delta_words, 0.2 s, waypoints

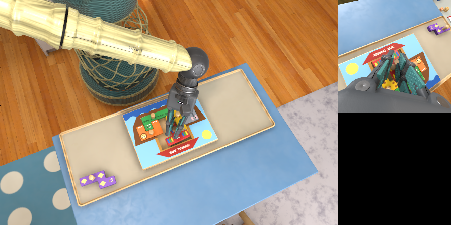R 43 768 268, -18 83 -52, -95 0 33, 15. Camera 1694, 3 92 39, 100 -4 0

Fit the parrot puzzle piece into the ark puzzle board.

R right 7 down 7 away 2 cw 3 close 15
